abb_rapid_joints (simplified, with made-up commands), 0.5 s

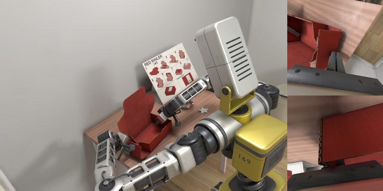R joints 86 14 -101 102 -134 70 -98, 488 44 26, 58 17 -80, -29 96 -1, 8. L joints 67 88 -75 115 -73 59 -142, 389 310 51, 23 -47 -85, -26 82 -52, 2. Torso joints 367. Base. Camera -343 607 843, 73 -43 -53, -57 -81 -12
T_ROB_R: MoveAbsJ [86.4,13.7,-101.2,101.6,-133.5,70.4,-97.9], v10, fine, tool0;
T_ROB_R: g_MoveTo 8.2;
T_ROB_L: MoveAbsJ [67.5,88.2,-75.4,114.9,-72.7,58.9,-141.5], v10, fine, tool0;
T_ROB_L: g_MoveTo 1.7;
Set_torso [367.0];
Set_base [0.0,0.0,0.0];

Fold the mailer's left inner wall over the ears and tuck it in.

T_ROB_R: MoveAbsJ [85.4,13.2,-102.6,101.0,-136.3,69.9,-96.9], v20, fine, tool0;
T_ROB_R: g_MoveTo 0.0;
T_ROB_L: MoveAbsJ [69.3,87.7,-73.1,120.3,-78.9,57.2,-131.6], v80, fine, tool0;
T_ROB_L: g_MoveTo 18.1;
Set_base [-0.1,0.1,0.0];
